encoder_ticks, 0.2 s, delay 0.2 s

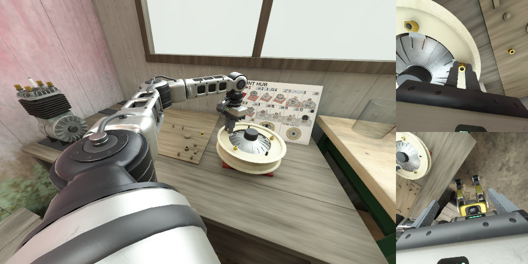R joints 163 -9 -133 53 -7 108 -135, 341 25 488, 0 0 -100, 0 -100 0, 110. L joints 88 68 -85 82 89 -93 -165, 463 441 116, 0 0 -100, -3 100 0, 16. Torso joints 358. Base. Head 60 35. Camera 85 76 449, 42 71 -57, 86 -51 0
3900,1946,532,2653,1970,3282,510,110,3051,2825,1080,2984,3059,989,175,16,358,0,0,2048,2726,2441

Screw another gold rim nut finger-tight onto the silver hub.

3901,1947,532,2656,1970,3279,510,110,3060,2825,1065,2985,3063,995,372,28,359,0,0,2048,2725,2440
